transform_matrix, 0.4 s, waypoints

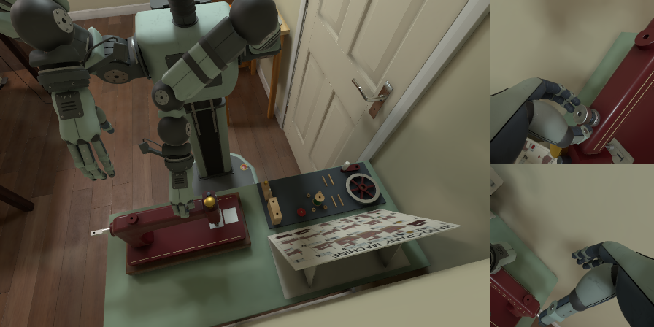R 438 -185 478, 0 0 -100, 100 0 0, 81, tips 13 -10 103, 18 89 104, 3 90 105, -11 90 102. L 465 -99 250, 0 1 -100, -99 16 0, 30, tips 13 -18 104, 20 -61 105, 5 -61 105, -9 -34 55. Base. Camera 750 -7 849, -52 13 -85, 24 97 0
right matrix: -0.001 1.000 -0.002 0.438 1.000 0.001 0.001 -0.185 0.001 -0.002 -1.000 0.478; gripper: 0.081; thumb: 0.013 -0.010 0.103; index: 0.018 0.089 0.104; middle: 0.003 0.090 0.105; ring: -0.011 0.090 0.102
left matrix: -0.158 -0.987 0.000 0.465 -0.987 0.158 0.010 -0.099 -0.010 0.002 -1.000 0.250; gripper: 0.030; thumb: 0.013 -0.018 0.104; index: 0.020 -0.061 0.105; middle: 0.005 -0.061 0.105; ring: -0.009 -0.034 0.055
base: 0.000 0.000 0.000

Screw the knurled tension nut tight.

right matrix: 0.000 1.000 -0.002 0.437 1.000 0.000 0.000 -0.186 0.000 -0.002 -1.000 0.478
left matrix: -0.158 -0.987 0.005 0.465 -0.987 0.158 0.005 -0.102 -0.006 -0.004 -1.000 0.248; gripper: 0.023; thumb: 0.013 -0.021 0.104; index: 0.020 -0.057 0.105; middle: 0.005 -0.057 0.105; ring: -0.009 -0.034 0.054
